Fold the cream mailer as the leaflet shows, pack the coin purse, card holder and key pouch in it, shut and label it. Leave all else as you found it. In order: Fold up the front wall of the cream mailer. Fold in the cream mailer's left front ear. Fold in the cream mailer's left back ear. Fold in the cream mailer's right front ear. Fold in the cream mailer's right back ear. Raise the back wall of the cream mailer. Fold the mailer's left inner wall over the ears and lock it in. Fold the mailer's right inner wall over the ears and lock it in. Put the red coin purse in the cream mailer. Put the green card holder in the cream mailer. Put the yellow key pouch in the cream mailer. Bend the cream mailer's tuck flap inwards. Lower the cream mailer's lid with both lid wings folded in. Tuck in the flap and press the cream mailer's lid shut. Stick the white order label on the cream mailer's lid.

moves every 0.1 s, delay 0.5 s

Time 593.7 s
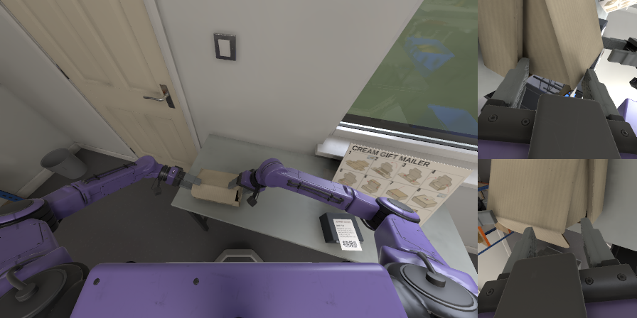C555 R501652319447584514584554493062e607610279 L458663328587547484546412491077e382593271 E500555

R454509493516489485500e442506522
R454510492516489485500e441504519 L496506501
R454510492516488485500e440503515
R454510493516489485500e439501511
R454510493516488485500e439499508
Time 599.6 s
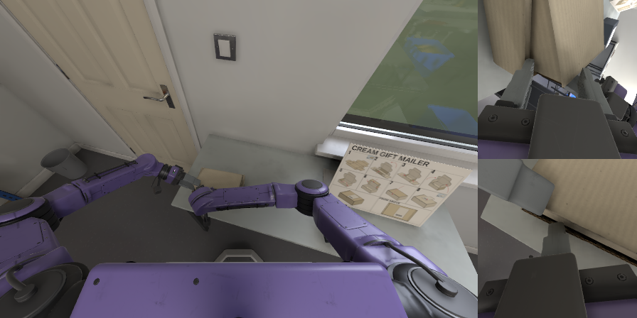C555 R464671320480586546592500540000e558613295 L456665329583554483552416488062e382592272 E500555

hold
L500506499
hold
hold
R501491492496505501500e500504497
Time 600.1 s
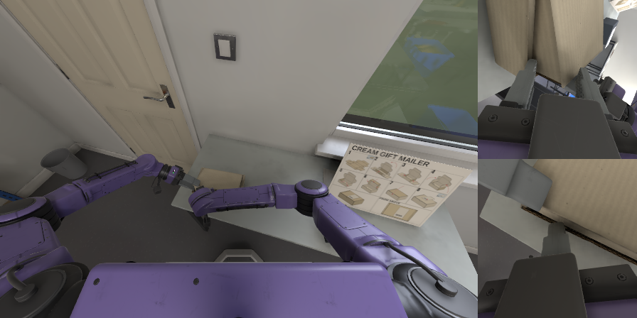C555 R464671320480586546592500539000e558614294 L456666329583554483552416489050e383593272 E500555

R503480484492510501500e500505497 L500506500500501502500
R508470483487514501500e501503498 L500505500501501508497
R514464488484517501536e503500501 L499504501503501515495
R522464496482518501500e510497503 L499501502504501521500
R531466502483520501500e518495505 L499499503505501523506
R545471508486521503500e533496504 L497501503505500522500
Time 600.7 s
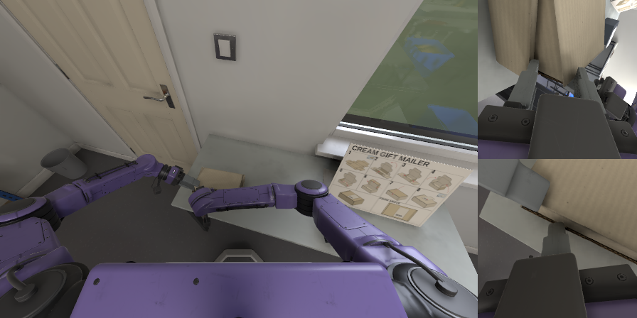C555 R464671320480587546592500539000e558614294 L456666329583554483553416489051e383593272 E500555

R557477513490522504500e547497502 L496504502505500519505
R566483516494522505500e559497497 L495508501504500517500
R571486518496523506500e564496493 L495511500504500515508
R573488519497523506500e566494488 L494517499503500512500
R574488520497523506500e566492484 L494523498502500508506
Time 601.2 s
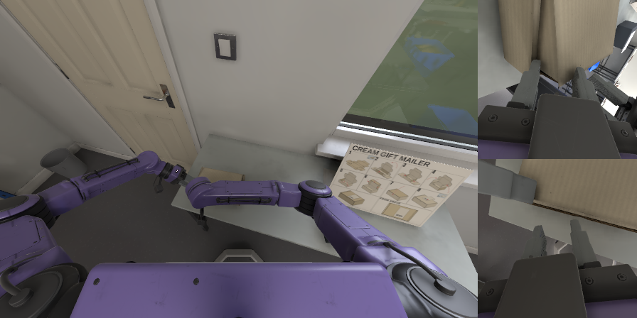C555 R470659315487594532598507518036e561614294 L455666328572567483566426486052e382589272 E500555

R574489520497523506500e564490481 L493528498501500506500
R570489519497522505500e559488479 L494529499501500505500
R553492514498516504500 L495526499501500503500
R532495508 L497520499
L498513500500500500500
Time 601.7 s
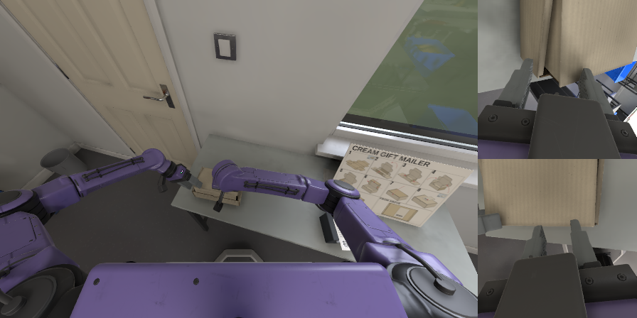C555 R493652320488596527598515489036e581613293 L454669329555582487580443482065e382585274 E500555

hold
hold
hold
hold
hold
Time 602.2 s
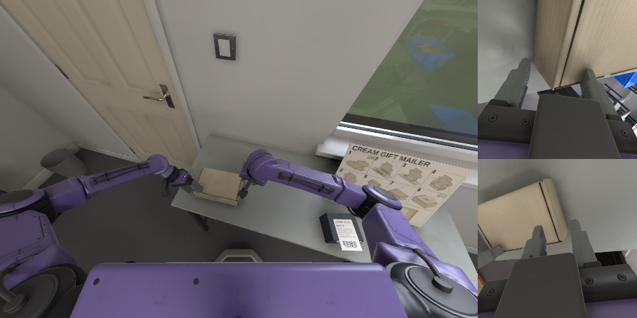C555 R516648326488596527591521465036e600609286 L452678328551585489583448481072e383588275 E500555

hold
L498508499
R499501499 L498508497 B502500500
R499501495 L498508493 B506500500
R500501491 L498508489 B509500500
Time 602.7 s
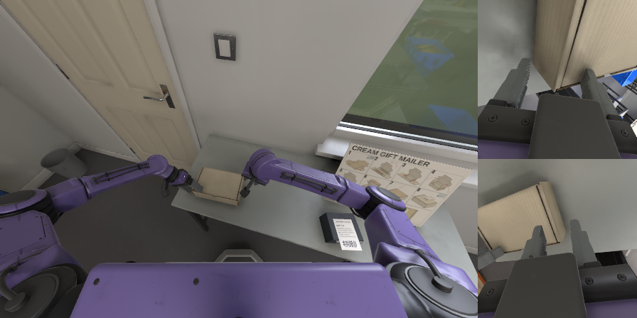C555 R517648327489596527591521464036e601609286 L452678329553584488582446482072e383589276 E500555

R500501489 L498508487 B512500500
R500501487 L498508486 B513500500
R499501486e502502497 L498508486 B513500500
R499501488499500500500e501503497 L498508488 B510500500
R499501491 L498508491 B507500500
hold
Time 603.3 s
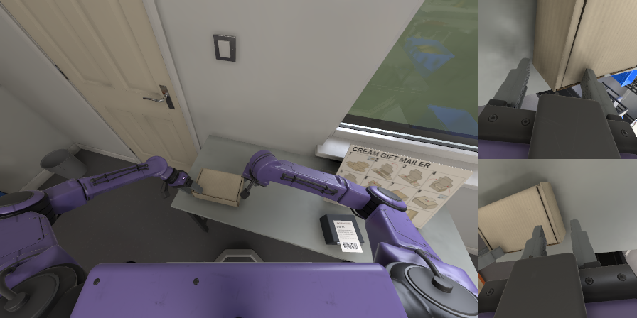C555 R517648325489596527591521464036e602609286 L452678327553584488582445482072e383588275 E500555

hold
hold
hold
hold
L499501501500500500500
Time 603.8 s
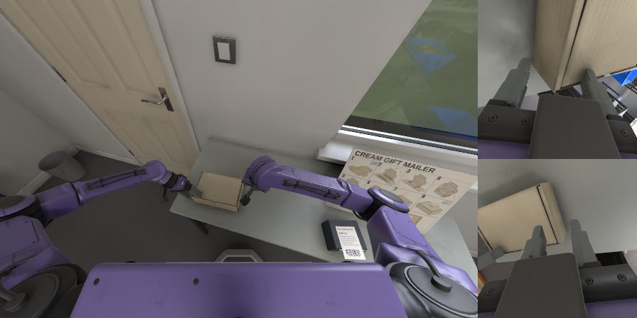C555 R517648320488596527591521464036e603609284 L452678321553584488582445482072e381587271 E500555

hold
R499502499499500501500
R498505495497500502500
R497509490495500504500
R496513485493500506500e508500493
R494516480491501508500e511499492
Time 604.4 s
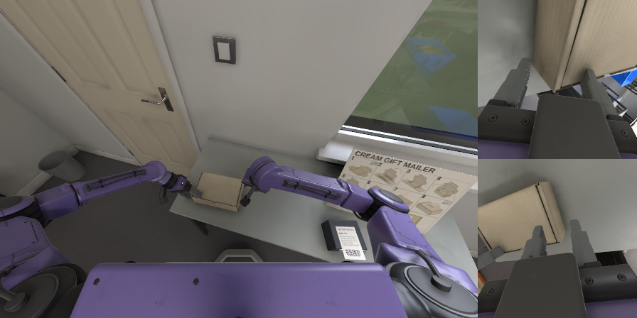C555 R517648319488596526591521464036e603609284 L452678321554583488581445482072e380587271 E500555

R493519475489501511500e512499489
R491520470486502513500e515500486
R490521466485503515500e517500483
R489521462483504517500e519499481
R488519460483505520500e521498479
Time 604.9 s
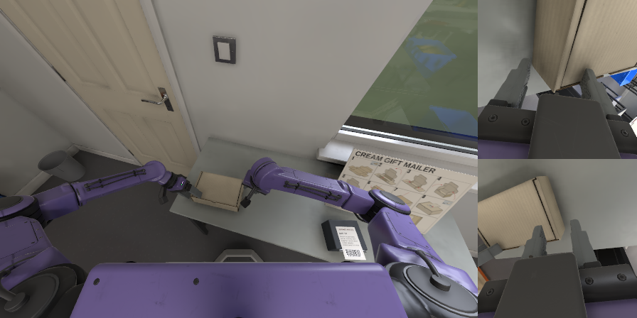C555 R516650317486596523590522463036e604610283 L452678321554583488581445482071e380587271 E500555

R487517459482507522500e523497477
R487513459481509524500e524495475
R487509461481512525500e524493473
R488505464482514526500e525491471
R490500469483517527500e525489469
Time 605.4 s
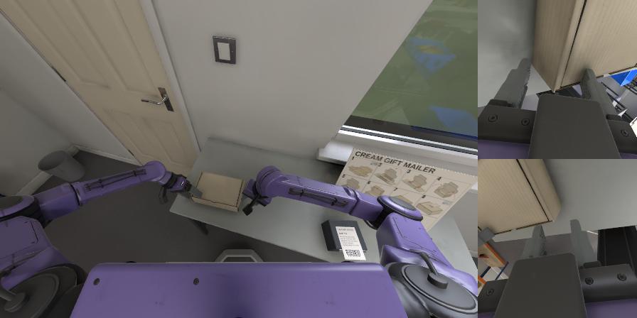C555 R513657306470595507585530456036e610610278 L452678321554583488581445482071e380587271 E500555

R493496475484520528500e525487468
R497493483485524528500e525484468
R503491490487528527500e524481467
R510490498489531525500e523479467
R518490506491534523500e523476467
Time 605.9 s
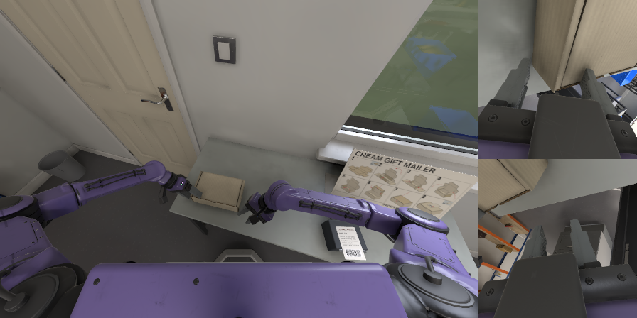C555 R508662290440580491565542437036e620607266 L452678321554583488581445482071e380587271 E500555

R528491512493537521500e520473468
R539493518495540518500e518471471
R550495521496542514500
R561498522499543510500
R574502520504542504500
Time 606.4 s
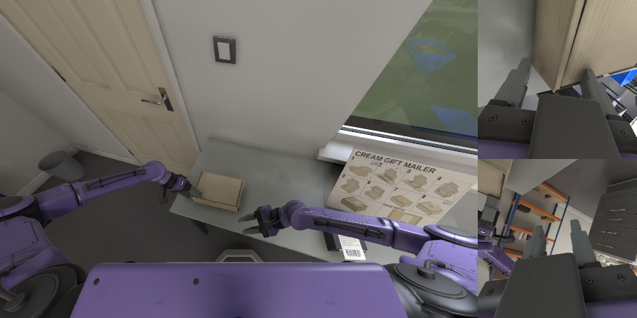C555 R507660284417556500530545416036e627602257 L452678321554583488581445482071e380587271 E500555

R586506514513537495500
R597507504525528483500
R600505489535516471500
R598502472538506464500
R592499456533502463500
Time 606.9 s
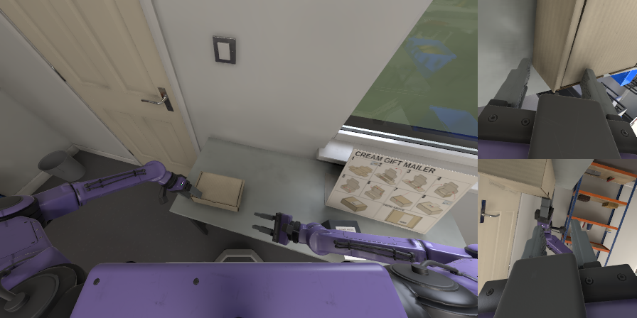C555 R521658289416538540476540411036e634591245 L452678321554583488581445482071e380587271 E500555

R586497445524504468500
R581495439514508474500e498465489
R577492438506512479500e497468495
R572490440501514481500e497469500
R567487445499514483500e496475502
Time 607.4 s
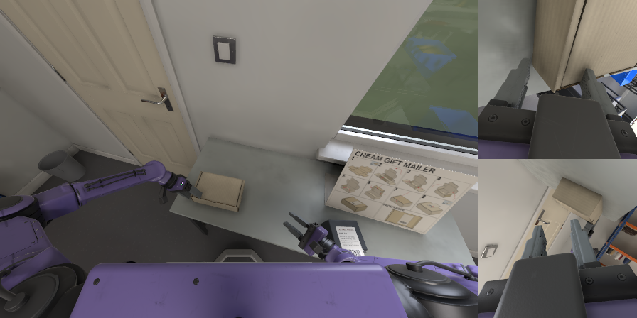C555 R556660289443533575461569440036e638576236 L452678321554583488581445482071e380587271 E500555

R560485450498513484500e496478502
R553483456498512486500e496481503
R545483462498510488500e497482504
R537484469498509490500e497487503
R529486476499507492500e498490503
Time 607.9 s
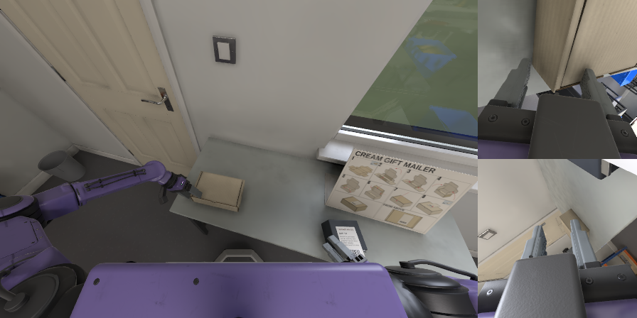C555 R587658268463534586485589458036e637561232 L452678321554583488581445482071e380587271 E500555

R521490483499505494500
R513493490
hold
hold
R501500499500500499500
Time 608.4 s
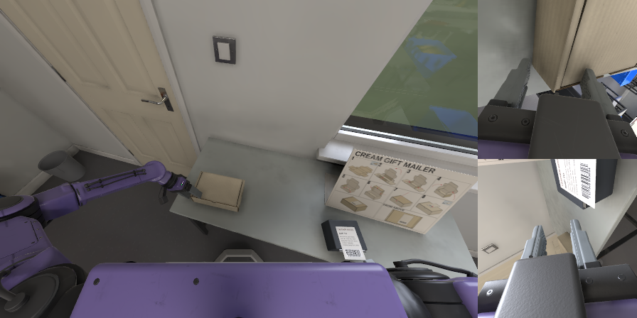C555 R607652251483542589495590457036e636553233 L452678321554583488581445482071e380587271 E500555

R500500500
hold
hold
R500519504 L500480502
R501538508 L502461505
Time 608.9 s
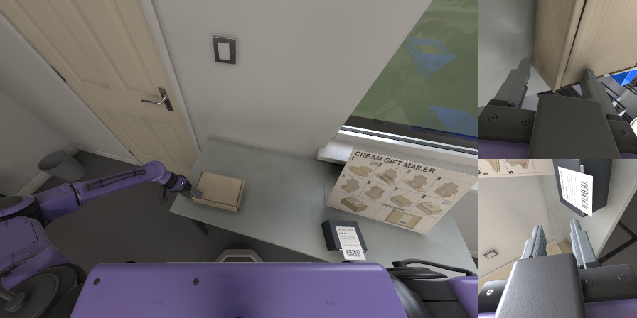C555 R612649247489543589498590456036e635551233 L452678321554583488581445482071e380587271 E500555

R501553512500501500500 L511450514501500503500
R502555514 L522453524501501506500e507487517
R501544518 L534467535502501509500
R499530522 L542481544502502511460
R497518523 L544499547502501511460
R497512521 L543510544502501509460
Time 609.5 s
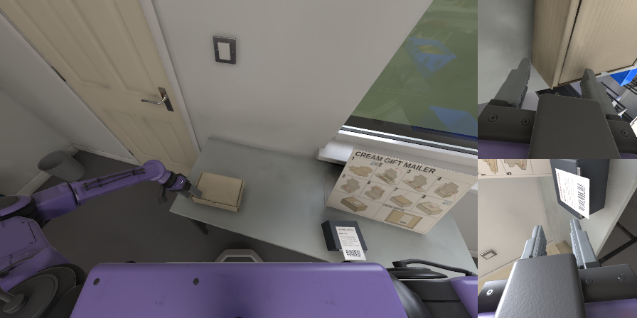C555 R613653247489543589499590456036e637555232 L452674321554584488582445482071e380585270 E500555

R497510519 L532513531502500506468
R498508517
R498506512
hold
hold
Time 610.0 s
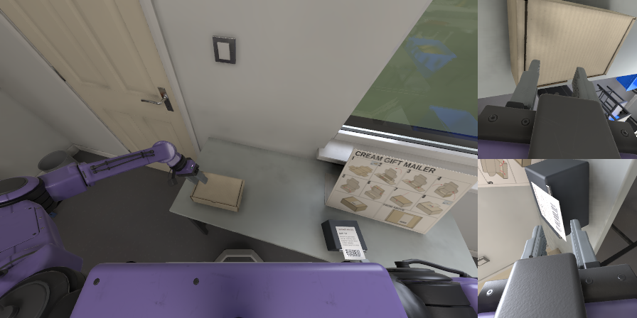C555 R612668254490543590498590457036e638568232 L463662334545589489587454480032e387582282 E500555

hold
hold
R501500501500500500464
L500500500
hold
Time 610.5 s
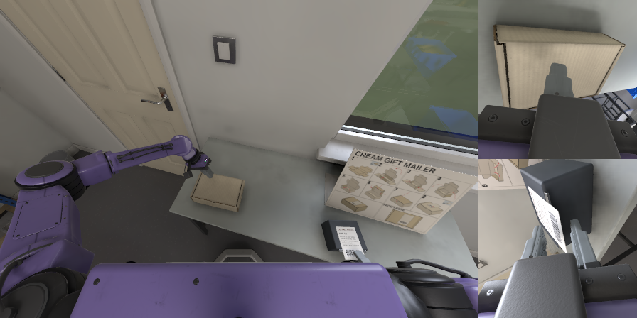C555 R612671260490543590498590456036e638569232 L471665341540591490589459479000e396583291 E500555

R500502500
hold
hold
R500503499
R500493499
